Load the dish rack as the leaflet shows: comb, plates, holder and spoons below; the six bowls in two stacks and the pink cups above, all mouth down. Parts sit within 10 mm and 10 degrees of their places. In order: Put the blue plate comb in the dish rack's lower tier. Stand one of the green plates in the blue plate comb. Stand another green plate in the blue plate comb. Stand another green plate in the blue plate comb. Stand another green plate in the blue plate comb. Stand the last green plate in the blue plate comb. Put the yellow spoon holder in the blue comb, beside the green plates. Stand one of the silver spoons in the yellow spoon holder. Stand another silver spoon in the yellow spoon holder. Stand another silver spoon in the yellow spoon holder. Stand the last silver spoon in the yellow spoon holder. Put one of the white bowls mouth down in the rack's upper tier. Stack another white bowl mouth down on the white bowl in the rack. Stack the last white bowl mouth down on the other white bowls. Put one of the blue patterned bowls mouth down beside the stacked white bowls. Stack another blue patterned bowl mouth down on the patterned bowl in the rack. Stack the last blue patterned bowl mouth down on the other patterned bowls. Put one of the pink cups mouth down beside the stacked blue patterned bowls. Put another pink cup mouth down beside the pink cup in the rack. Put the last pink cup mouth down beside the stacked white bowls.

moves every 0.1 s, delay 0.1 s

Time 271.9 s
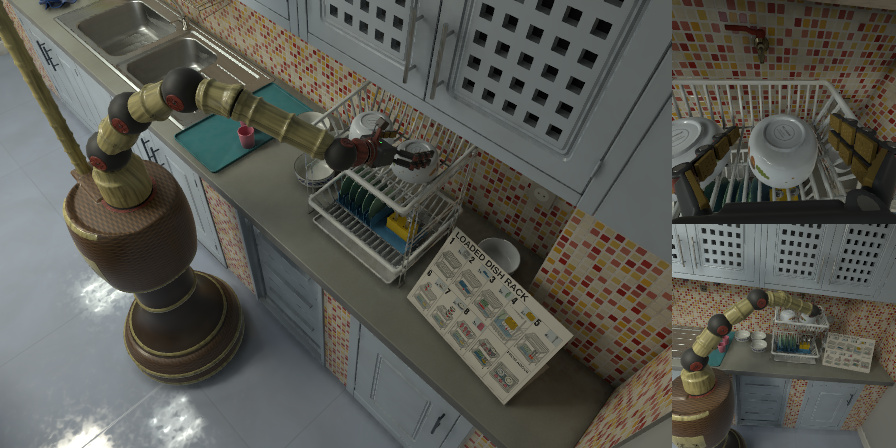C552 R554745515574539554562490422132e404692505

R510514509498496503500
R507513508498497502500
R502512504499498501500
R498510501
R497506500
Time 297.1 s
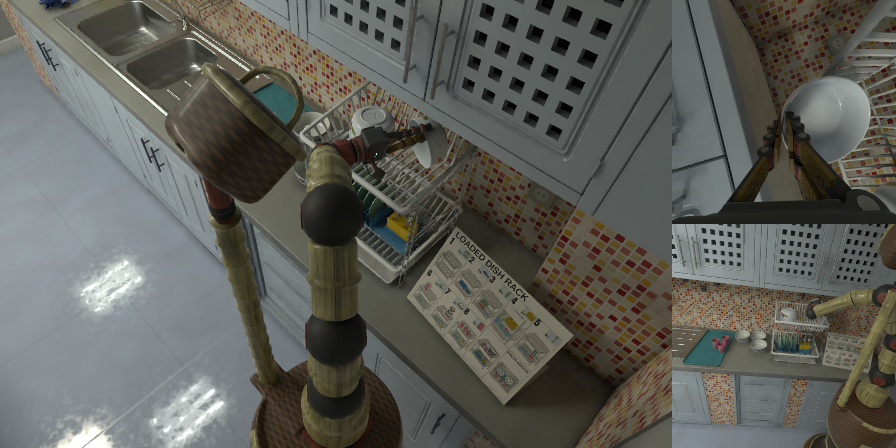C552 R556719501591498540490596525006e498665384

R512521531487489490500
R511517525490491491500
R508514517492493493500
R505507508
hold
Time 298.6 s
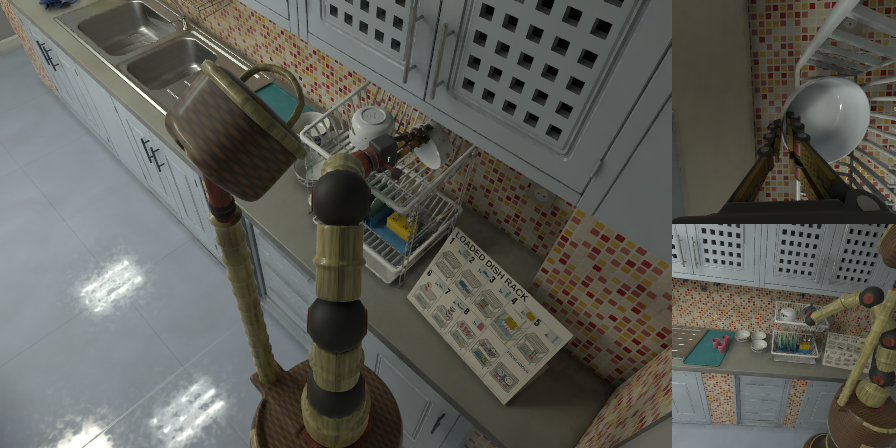C552 R561735517583497556503600502006e501671397

hold
R501505499
R501506499499500502513
hold
hold
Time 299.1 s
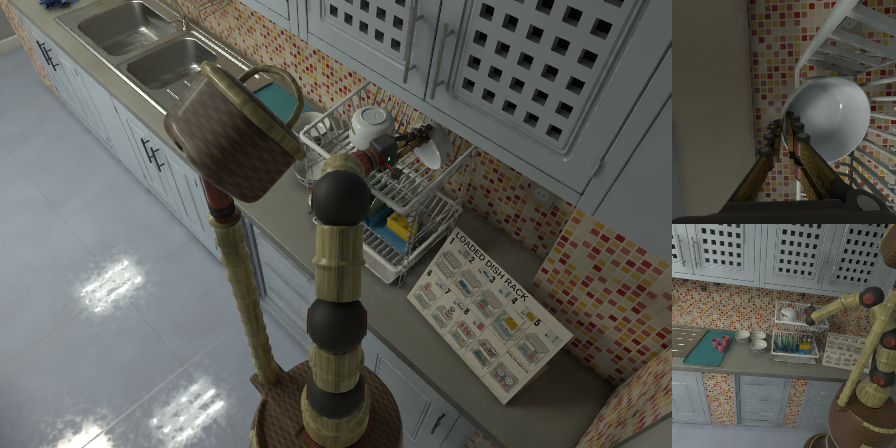C552 R561735517583497556502600502006e502671397

hold
hold
hold
R499500495499500501500
R494500492498500503500
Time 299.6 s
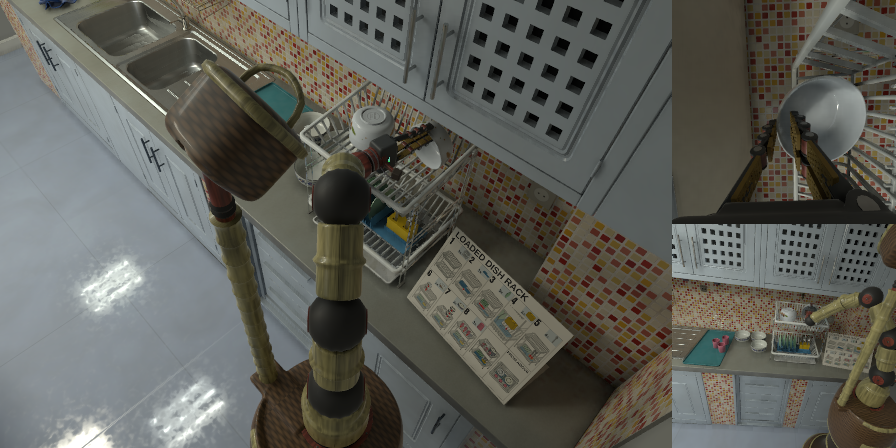C552 R561736517583498556501600501020e502671397

R488501490497500505500
R485502488496500506500
R485502488496500506500
R486503489495500506500
R487504490495500506500
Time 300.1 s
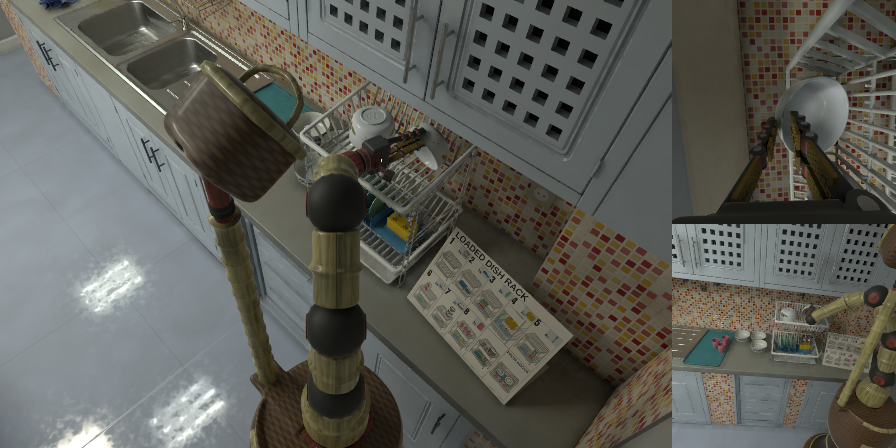C552 R555737513582508556493600495020e499668392

R488503489496500506500
R488502489496500506540
R489500490497500505540
R489503490498500504540
R490505491497500504540
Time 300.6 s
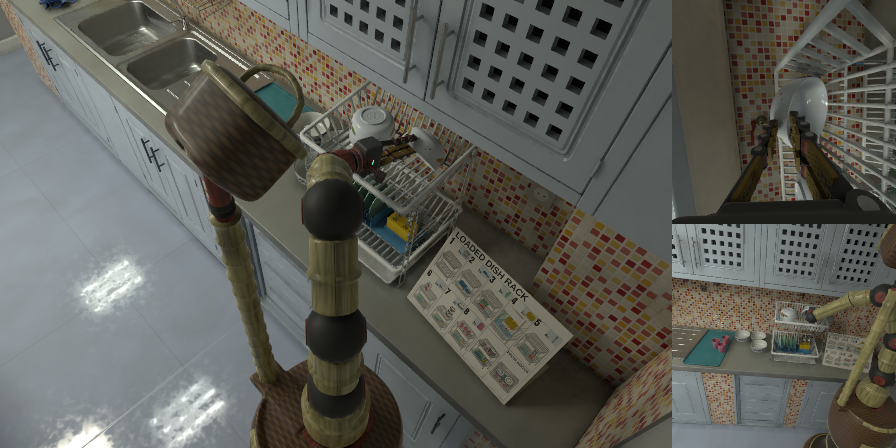C552 R548739508581520555484598488020e498665385

R491506493496500505540
R493506494495501508540
R495508494493501510540
R497508496492500511540
R499509498492500512540
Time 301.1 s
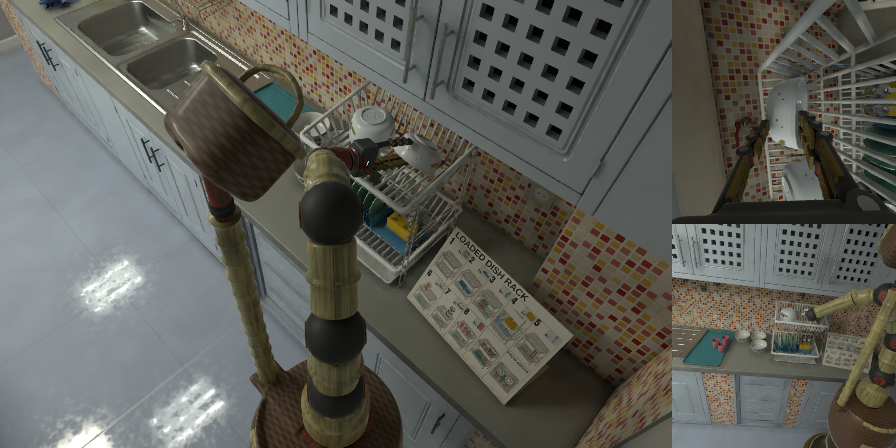C552 R544744506578536552471593479052e497663382

R502510501492500512540
R505510504492500512540
R509510507493500511540
R513509509495500509540
R515509510495500508540
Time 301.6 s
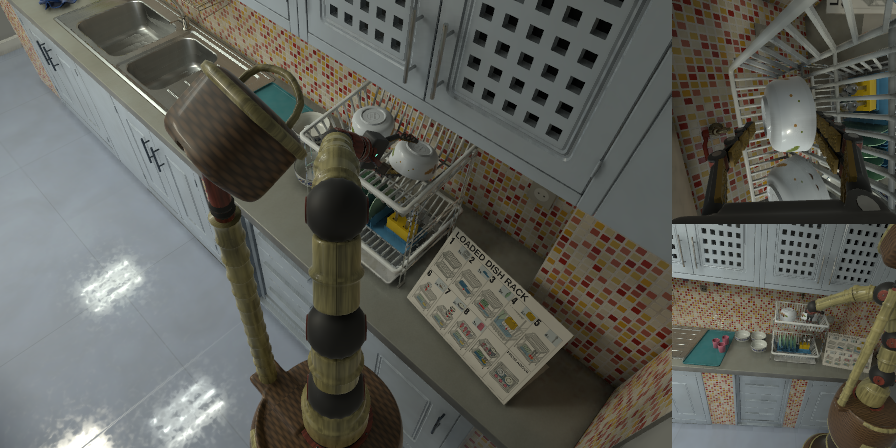C552 R547750509568558546452582467097e500662383

R514509509495500508500
R509505505496500507500
R503502500496500506500
R498499497497500504500
R496499495498500504500
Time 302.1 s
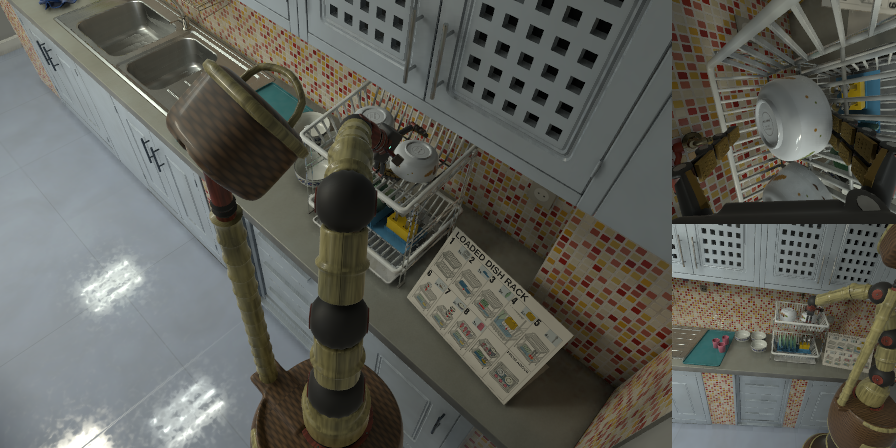C552 R552754513559570540443572460132e503663389

R494499494
R494497494
R499496497
R506495502
R510496505
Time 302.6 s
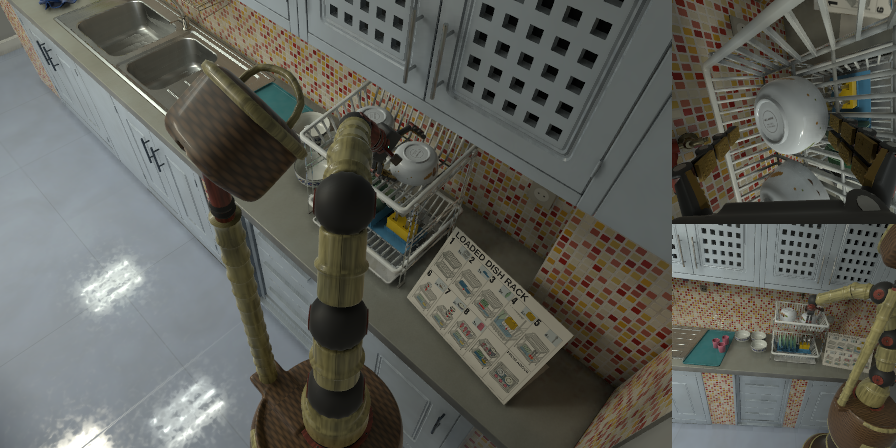C552 R550753511558572539441570459132e503663388

R510498505
R506498502
hold
hold
hold
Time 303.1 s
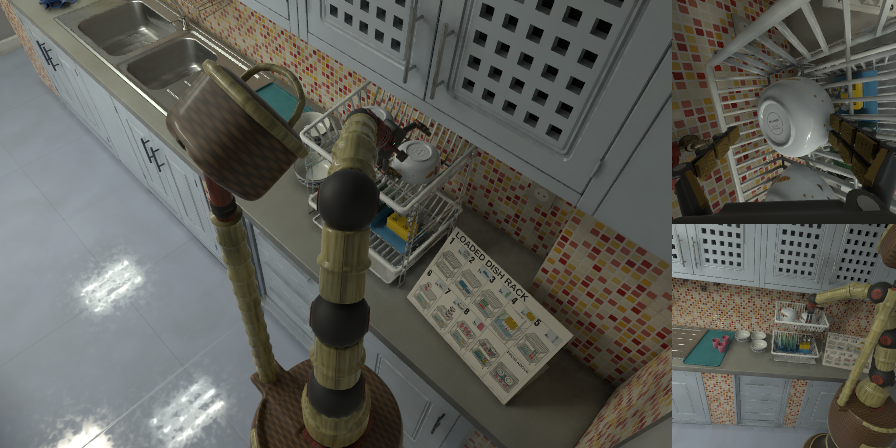C552 R553753514557572539441569459132e504664390

hold
hold
R497494497
R493487494
R489479491500500500500
R486474488
